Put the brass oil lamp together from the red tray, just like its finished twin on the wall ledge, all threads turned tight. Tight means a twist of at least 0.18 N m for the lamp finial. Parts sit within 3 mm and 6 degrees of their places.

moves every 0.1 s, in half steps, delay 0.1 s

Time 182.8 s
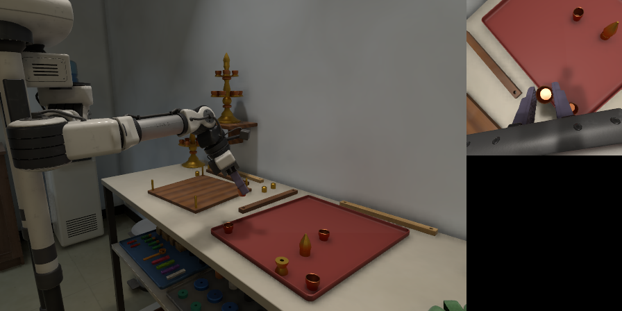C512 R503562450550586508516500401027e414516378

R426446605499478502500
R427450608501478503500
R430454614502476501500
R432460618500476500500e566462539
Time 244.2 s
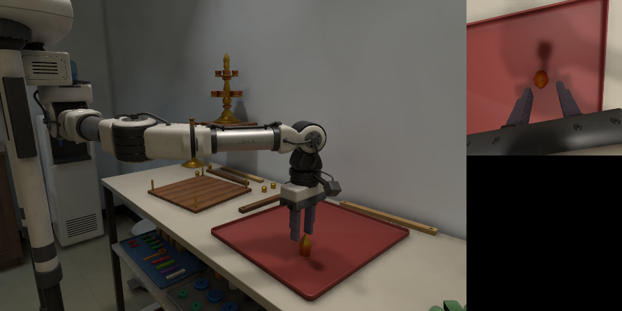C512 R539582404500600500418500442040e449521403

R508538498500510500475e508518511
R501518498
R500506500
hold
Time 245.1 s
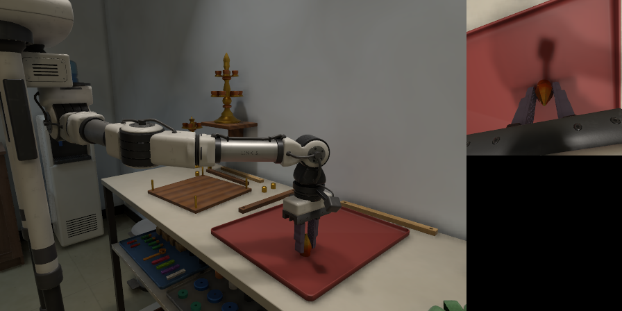C512 R540587403500600500416500446029e450524404

R496450503
R486428513501498498500
R468426528500494500500
R447430551500488500500e457466453
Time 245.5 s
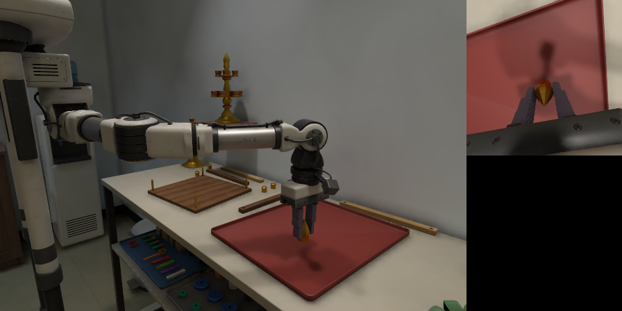C512 R537574406500600500417500444029e447518400

R426438571500484500500e450472450
R414442581502484501500
R411444583501484503500e458480465
R411444583501482503500e463472472
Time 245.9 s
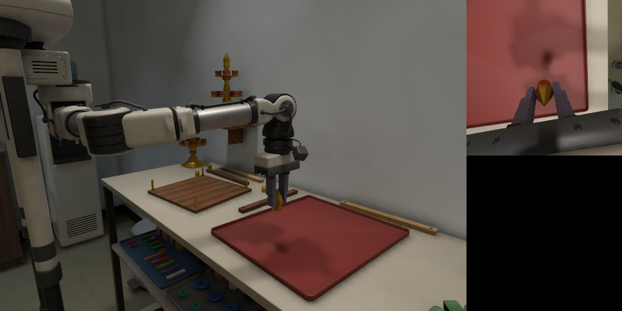C512 R520562422501600499424500435029e437513391

R411444586501482503500e469474478
R414446589502482501500e478480486
R416450593502480501500e492476498
R421456598501480503500e497450505
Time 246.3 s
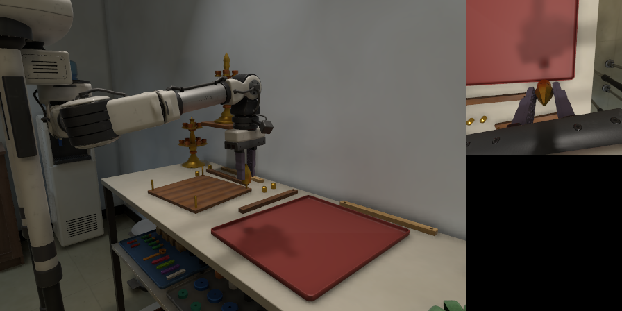C512 R502551441501600499433500425029e432508388

R422458603501480503500e503440511
R425460607502480501500e516452520
R429468612502480501500e528472527
R433474616502480501500e542476539
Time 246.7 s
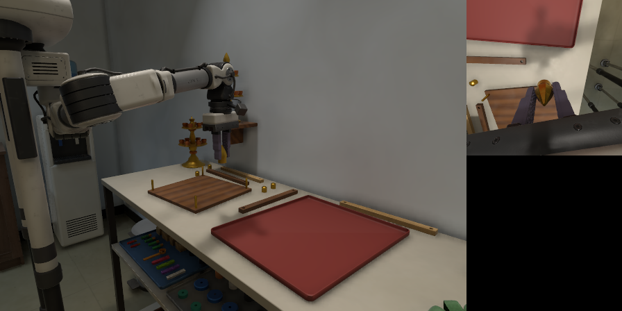C512 R487543462501600499445500417029e434498391

R437476618502480501500e551478549
R440480620502480501500e557476559
R444482622502478501500e562474573
R443484624501478503500e564474583
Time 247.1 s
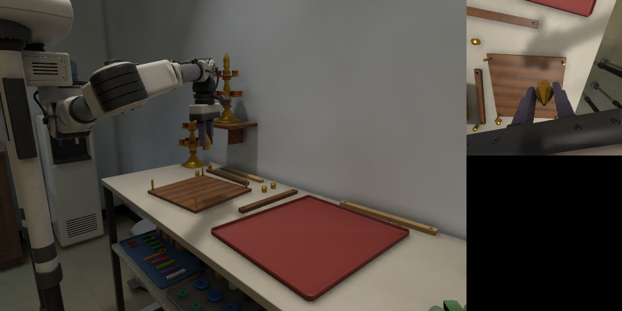C512 R474539487501600500458500409029e446493403

R444484622502480501500e562478591
R444484622502480501500e557476600
R447484621502478501500e556488609
R448484622500478500500
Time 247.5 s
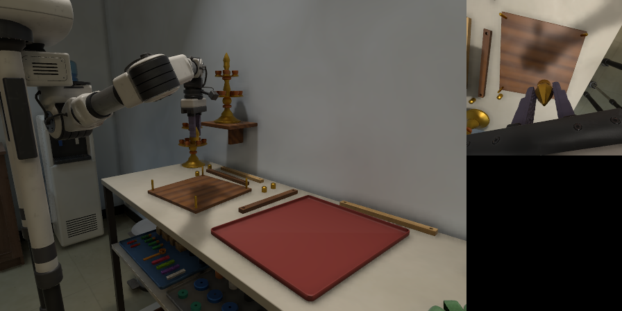C512 R463535513500600499472499404029e458488424

R450486623500480500500
R452484624502480501500e531482627
R458484625503480499500e519482627
R464482627503480499500e509484628
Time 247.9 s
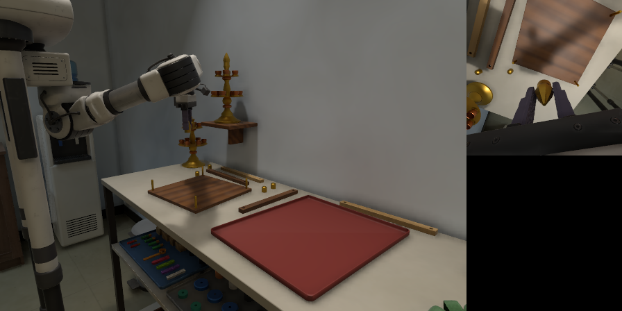C512 R453532539500600499487499401029e465485451

R468482628500480500500e500490632
R474482630500480500500e491494632
R480482631503480499500e481498629
R487482630503480499500e471500626
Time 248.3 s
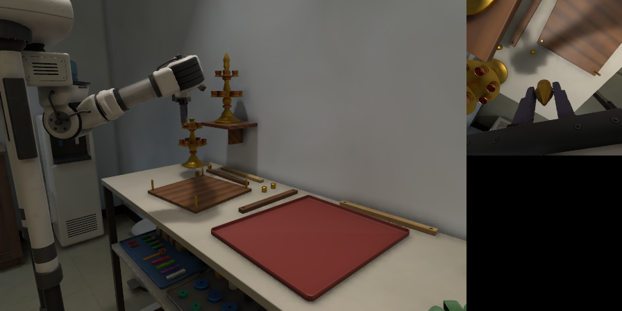C512 R447528566500600499501499400029e463484480

R489482631503480499500e462502627
R493482633501482498500e449504625
R495484630501482498500e437506625
R498484623501482498500e427508620
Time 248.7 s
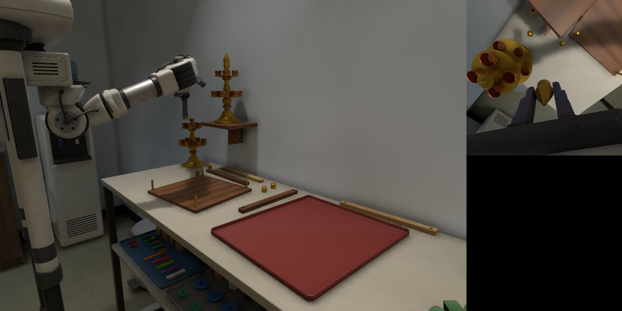C512 R445525594500600499515499401029e452484507

R499486609503484499500e423510610
R499490584503488499500e429508587
R501494556501492498500
R503494527
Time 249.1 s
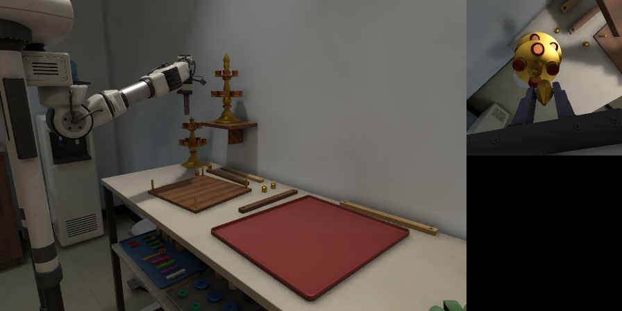C512 R444522612500600499524500403029e437486526

R505498507
hold
hold
hold
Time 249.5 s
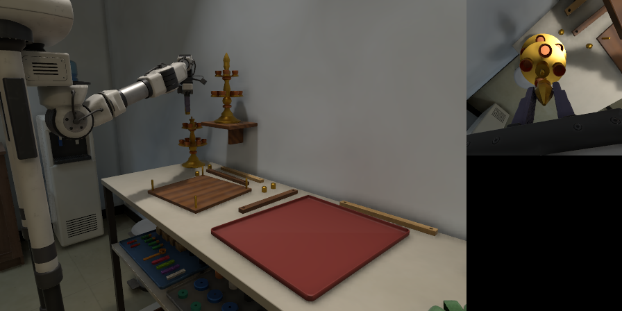C512 R444522613500600500525500403029e436486527

hold
R515500502500496500500
R529502505500494500500
R525510505500494500500
R512518502
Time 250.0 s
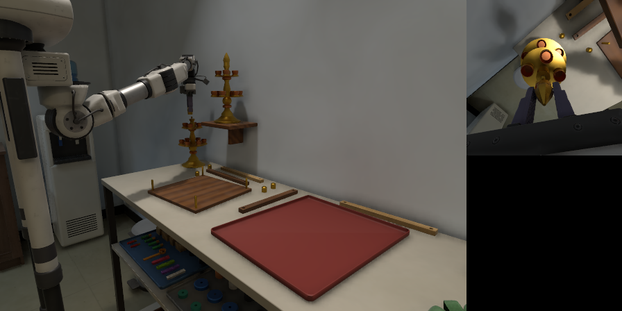C512 R449523614500600500528500404029e435487528

R504520500
R502518501
R502512501
hold
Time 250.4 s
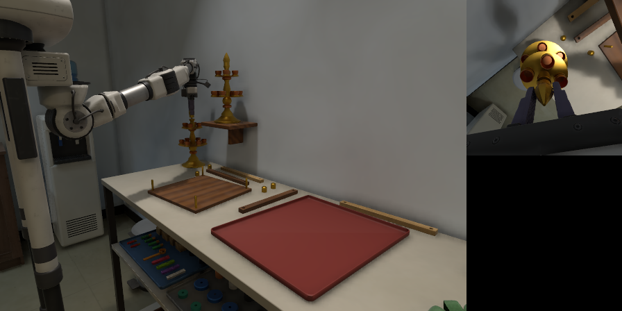C512 R449527614500600500528500404029e436489528

hold
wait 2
R501500498500520500500
R501500498500558500500
R500502500500584500500
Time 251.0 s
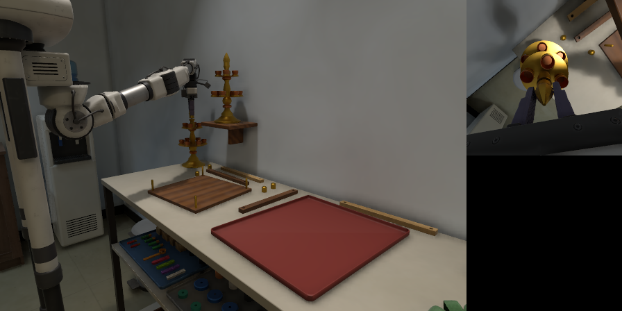C512 R449527614500600500518500402029e436489528

R500502500500594500500
R501502498500596500500
R501500498500596500500
R501502498500594500500
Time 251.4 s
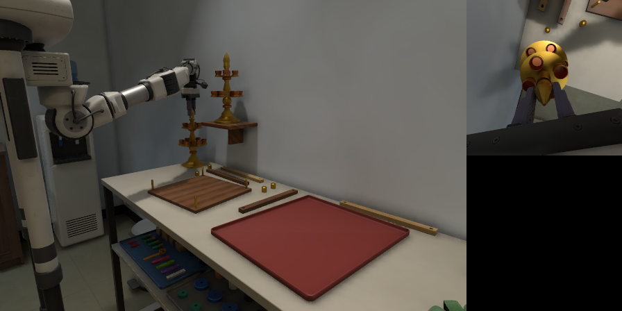C512 R449527614500600500452500412029e437490528

R501502498500594500500
R501502498500594500500
R501500498500596500500
R501502498500596500500
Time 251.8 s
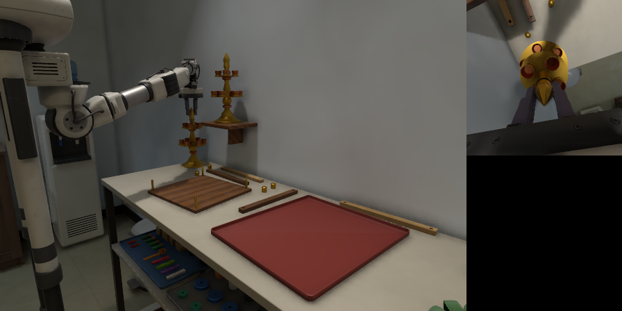C512 R449527614500600500407500462029e437491528

R501502498500594500500
R501502498500594500500
R501500498500596500500
R501500498499596502500
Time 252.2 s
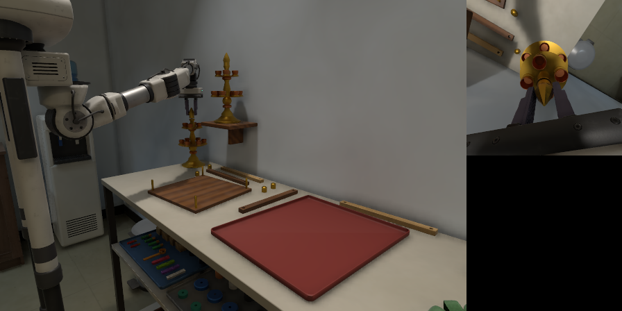C512 R449527614500600500405500530029e437491528

R501502498499594502500
R501502498500594500500
R501502498500594500500
R501502498500596500500
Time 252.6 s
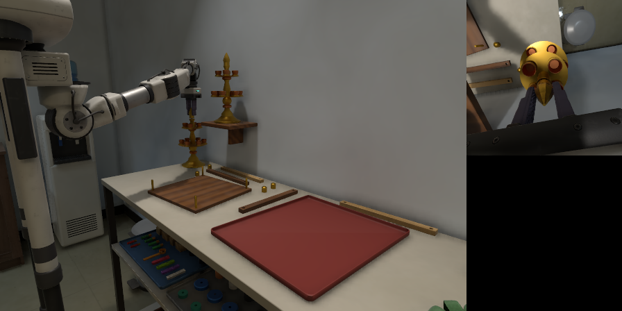C512 R449527614500600500445500584029e437492528

R501502498499596502500
R501500498499594502500
R501502498500594500500
R501502498500596500500
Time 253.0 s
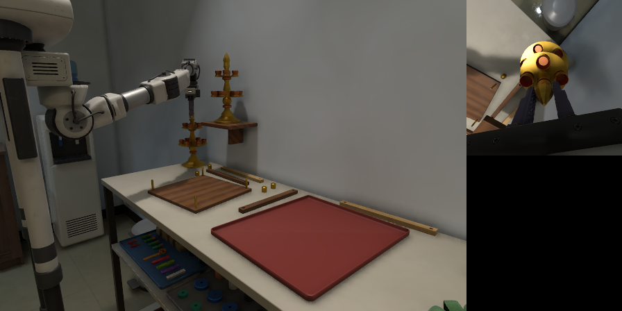C512 R449527614500600500511500599029e437493528

R501502498500596500500
R501502498498594499500
R501500498498594499500
R501500498500594500500
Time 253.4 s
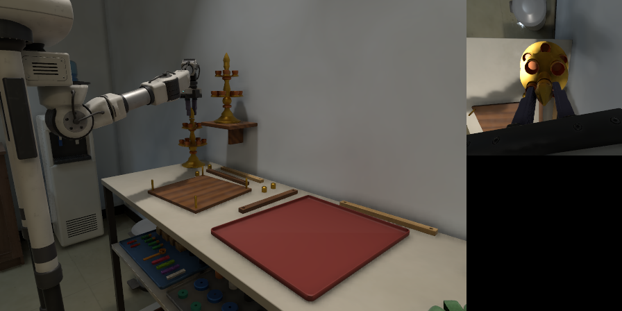C512 R449527614500600500572500570029e437494529

R501502498500590500510
R501502498500562500509
hold
hold
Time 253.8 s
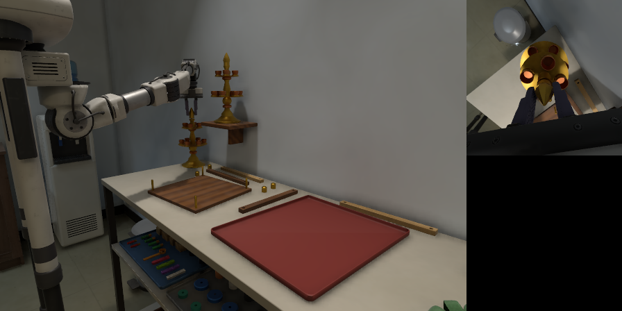C512 R449527614500600500597500524029e438495529

hold
hold
R499498502
hold
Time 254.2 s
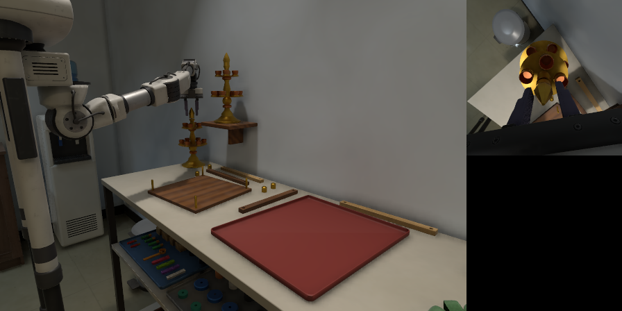C512 R449527614500600500597500524038e438495529

hold
hold
R500500500500452500500
R500500500500406500500
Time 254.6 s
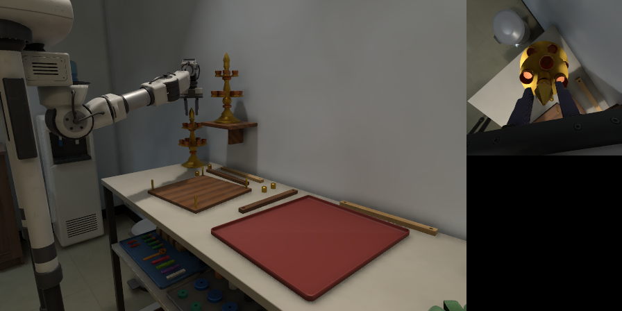C512 R449527614500600500596500527038e437495529

R500500500500384500500
R500500500500382500500e499496502
R500500500500382500500
R500500500500382500500
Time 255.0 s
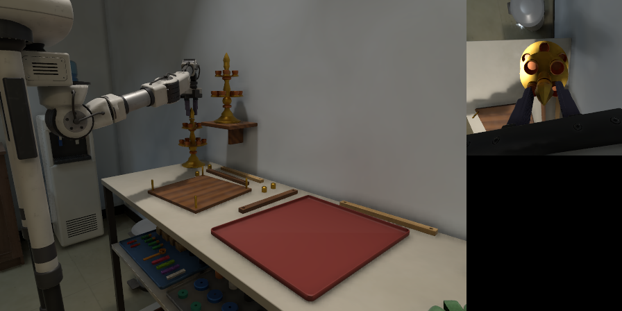C512 R449527614500600500545500589038e437495529

R500500500500382500500
R500500500500382500500e499496502
R500500500500382500500
R500500500500382500500
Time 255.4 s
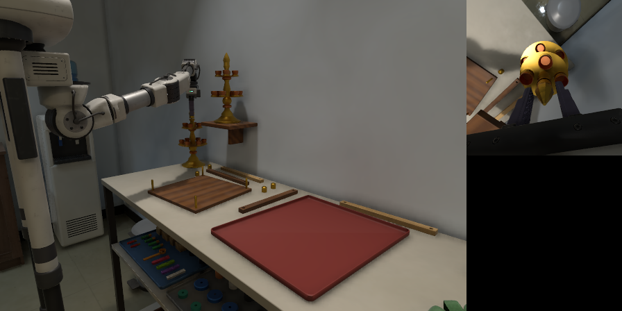C512 R449527614500600500462500592038e437495529

R500500500500382500500e499498497
R500500500500382500500
R500500500501382498500
R498502499500382500500
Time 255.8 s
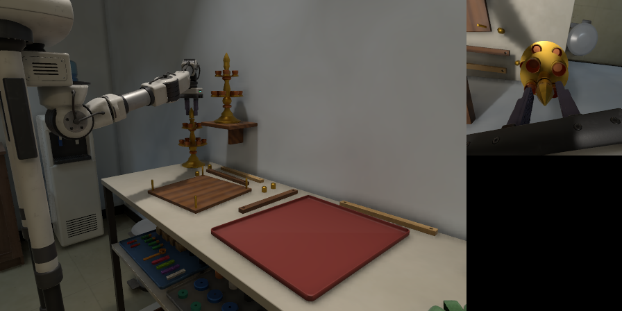C512 R449527614500600500405500532038e437495529

R500500500500382500500e500496500
R500500500500382500500
R500498500501382498500
R500502500500382500500
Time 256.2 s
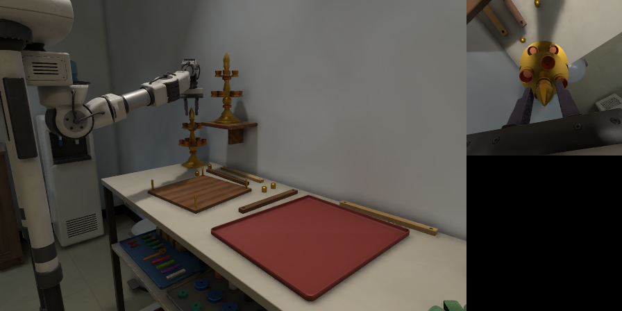C512 R449527614500600500414500449038e438495529

R500500500500382500500e498496503
R500500500500382500500
R500498500501382498500
R500500500500390500477e499498502
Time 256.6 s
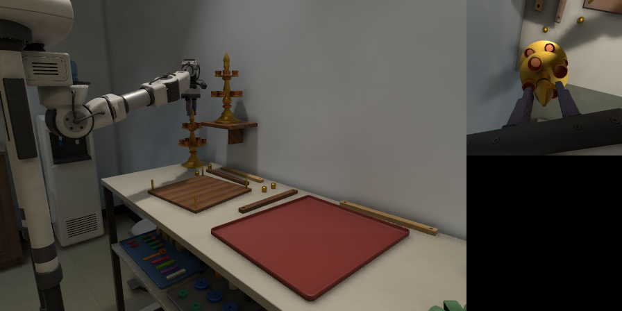C512 R449527614500600500482500402038e437495529

R500500500500430500500
R500500500
R500502500500496500500
hold
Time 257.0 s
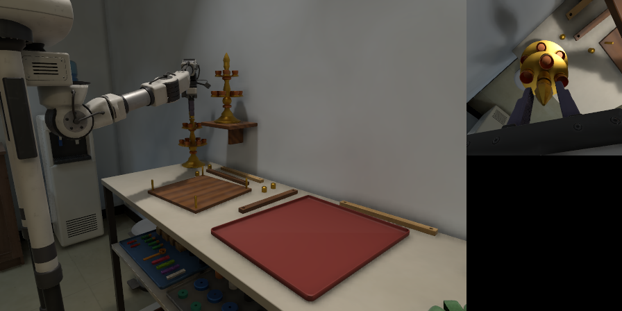C512 R449527614500600500524500403033e437495529

hold
hold
hold
R500500500500544500500
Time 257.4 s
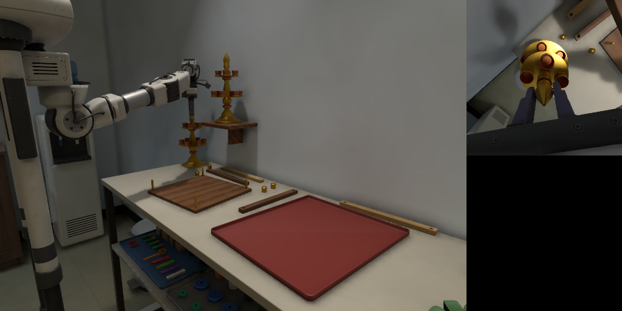C512 R449527614500600500524500403029e437495529

R500500500500588500500
R500500500500606500500e500498500
R500500500500606500500
R500500500500608500500
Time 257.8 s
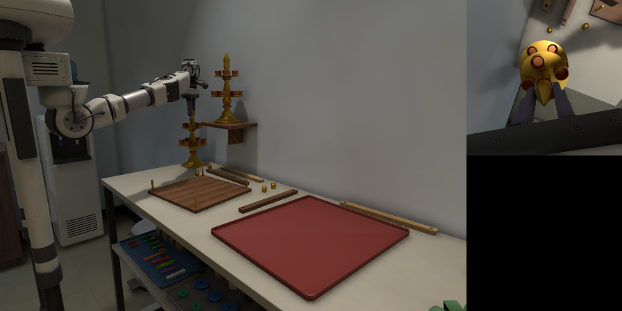C512 R449527614500600500457500410029e437495529

R501500498500608500500e502498501
R501500498500608500500
R500500500500608500500
R500500500500608500500e499498497
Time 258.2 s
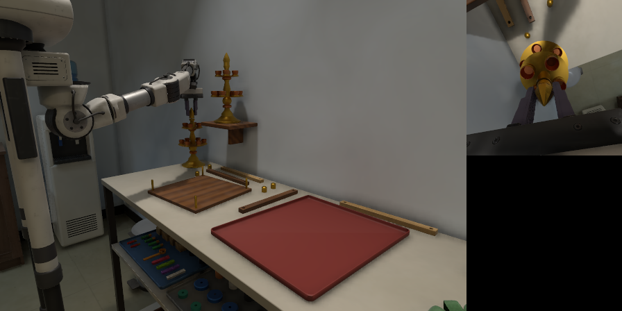C512 R449527614500600500406500467029e437495529

R500500500500608500500
R501500498499608502500
R501500498500608500500
R500500500500608500500e500496500
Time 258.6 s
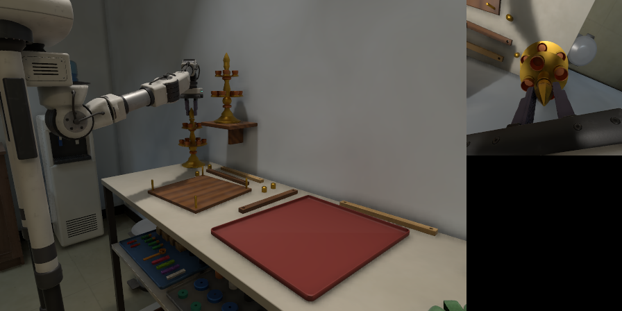C512 R449527614500600500410500543029e437495529

R500500500500608500500
R500500500500608500500
R500500500500608500500
R500500500500608500500e500498496
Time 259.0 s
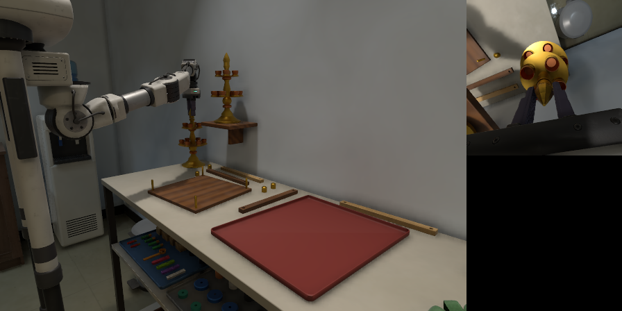C512 R449527614500600500466500594029e437495529

R500500500500608500500
R500500500500608500500
R500500500500608500500e501498494
R500500500500608500500
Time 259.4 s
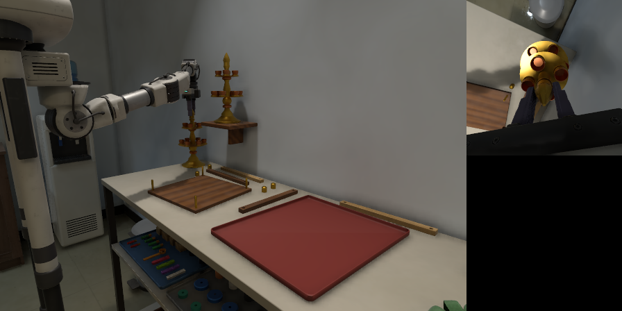C512 R449527614500600500543500590029e437495529

R500500500500608500500
R500500500500608500500
R500500500500600500510
R500500500500564500509e501496494
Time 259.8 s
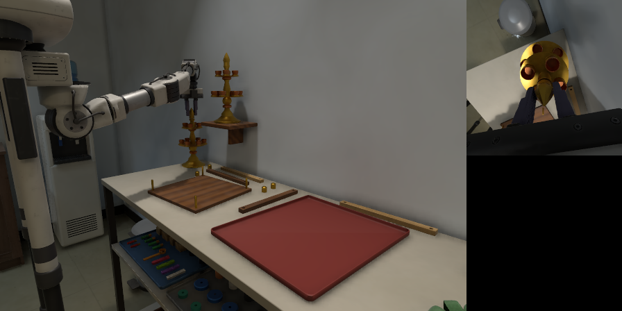C512 R449527614500600500593500536029e437496529

R500500500500526500500
hold
hold
hold
hold
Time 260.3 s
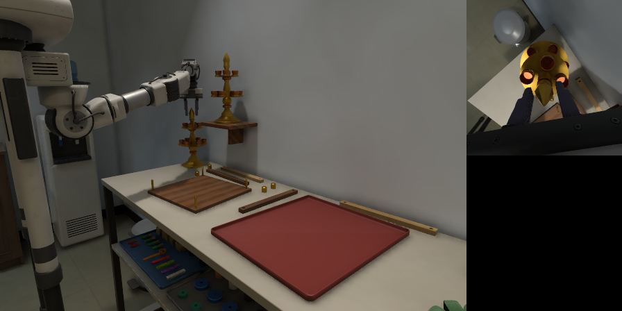C512 R449527614500600500597500525038e437495529

hold
R500500500500452500500
R500500500500404500500
R500500500500384500500
R500500500500382500500e500498500
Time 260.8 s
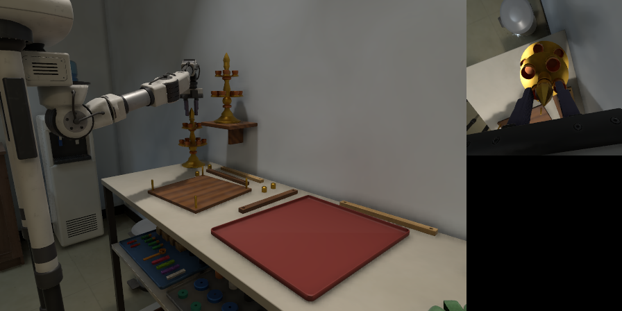C512 R449527614500600500570500571038e437495529

R500500500500382500500
R500500500500382500500
R500502500500382500500e501498498
R500500500500382500500
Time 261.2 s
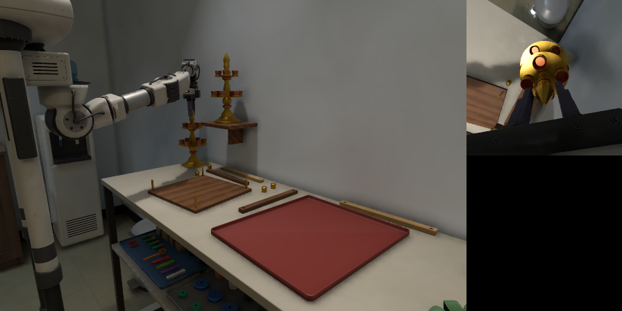C512 R449528614500600500492500600038e437495529

R501498498500382500500
R500500500500382500500
R502502501500382500500e499498502
R500500500500382500500
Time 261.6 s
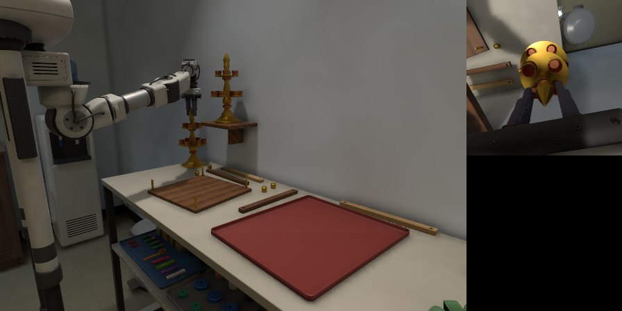C512 R449528614500600500419500559038e437495529

R500498500500382500500
R500500500500382500500e499498502
R500500500500382500500
R500500500500382500500
